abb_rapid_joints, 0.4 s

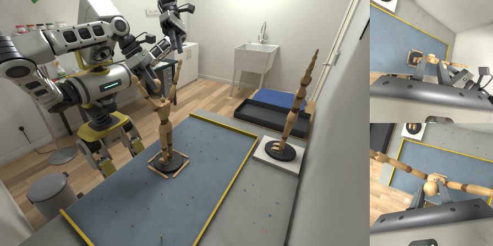R joints 139 24 -97 100 -66 75 47, 412 -4 399, 43 25 -87, 50 -87 0, 33. L joints 141 47 -88 96 -61 84 67, 411 135 500, 50 -41 -77, 0 -88 47, 29. Torso joints 395. Base. Camera 867 -454 643, -49 68 -55, 82 58 -2
T_ROB_R: MoveAbsJ [138.6,24.4,-97.1,100.0,-65.7,75.0,47.0], vmax, fine, tool0;
T_ROB_R: g_MoveTo 33.5;
T_ROB_L: MoveAbsJ [140.5,46.8,-87.8,96.4,-61.3,84.5,67.3], vmax, fine, tool0;
T_ROB_L: g_MoveTo 28.9;
Set_torso [394.7];
Set_base [0.0,0.0,0.0];

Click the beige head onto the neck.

T_ROB_R: MoveAbsJ [137.8,24.0,-97.4,98.3,-66.2,75.1,45.8], vmax, fine, tool0;
T_ROB_R: g_MoveTo 23.5;
Set_base [0.2,0.0,0.0];
